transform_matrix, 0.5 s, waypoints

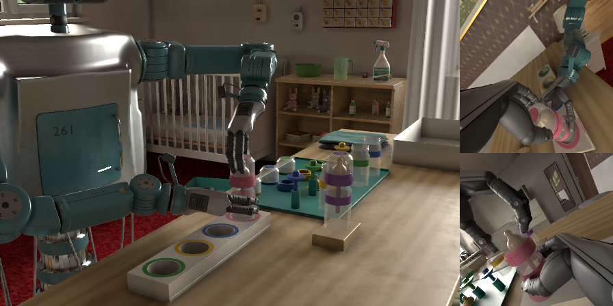R 421 234 873, -3 97 -26, 100 3 0, 48, tips 15 16 124, 21 78 126, 5 79 126. L 420 228 958, 1 0 -100, -52 85 -1, 47, tips 15 -11 124, 22 -72 124, 3 -74 124. Base. Camera 1260 -578 1291, -71 66 -25, 68 73 -1
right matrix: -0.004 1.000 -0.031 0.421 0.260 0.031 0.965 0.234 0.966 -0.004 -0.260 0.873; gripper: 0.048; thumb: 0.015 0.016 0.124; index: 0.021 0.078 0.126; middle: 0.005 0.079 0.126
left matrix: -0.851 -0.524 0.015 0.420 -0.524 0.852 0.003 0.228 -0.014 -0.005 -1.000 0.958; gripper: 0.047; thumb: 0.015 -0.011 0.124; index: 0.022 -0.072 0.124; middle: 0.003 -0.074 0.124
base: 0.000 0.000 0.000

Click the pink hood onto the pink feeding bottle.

right matrix: -0.006 0.999 -0.034 0.421 0.258 0.035 0.966 0.235 0.966 -0.003 -0.258 0.874; gripper: 0.033; thumb: 0.016 0.043 0.118; index: 0.021 0.061 0.123; middle: 0.004 0.068 0.123
left matrix: -0.854 -0.521 -0.002 0.418 -0.521 0.854 0.004 0.229 0.000 0.005 -1.000 0.947; gripper: 0.032; thumb: 0.020 -0.062 0.108; index: 0.020 -0.044 0.115; middle: 0.004 -0.058 0.120
